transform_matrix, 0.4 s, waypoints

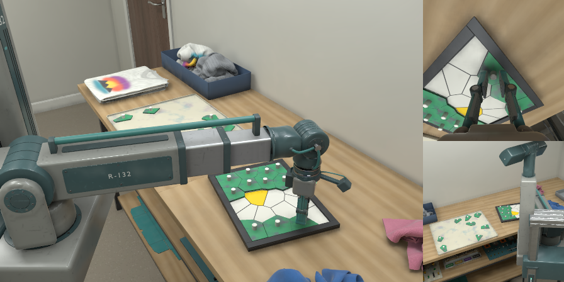R 648 140 41, 0 0 -100, -32 -95 0, 21. Base. Camera 452 -683 743, -3 87 -50, 100 2 -3
matrix: 0.947 -0.322 0.001 0.648 -0.322 -0.947 0.003 0.140 0.000 -0.004 -1.000 0.041; gripper: 0.021
base: 0.000 0.000 0.000

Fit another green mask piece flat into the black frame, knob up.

matrix: 0.988 -0.154 0.001 0.617 -0.154 -0.988 0.004 0.180 0.001 -0.004 -1.000 0.071
base: 0.000 0.000 0.001
